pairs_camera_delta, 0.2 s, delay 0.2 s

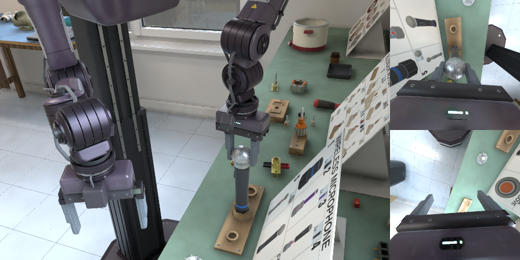R -153 166 666, 6 85 53, 100 -8 1, 110. L 111 64 873, 6 85 52, -85 -23 47, 48. Base. Camera 1491, -6 -85 -52

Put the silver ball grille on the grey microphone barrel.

R: position x=+0 y=+0 z=+0 rotation rx=+0.0 ry=+0.0 rz=+0.0 | L: position x=+1 y=+1 z=+0 rotation rx=+3.0 ry=+41.0 rz=+25.5 grip=-10 | base forward=+0 left=+0 turn_left=+0.0
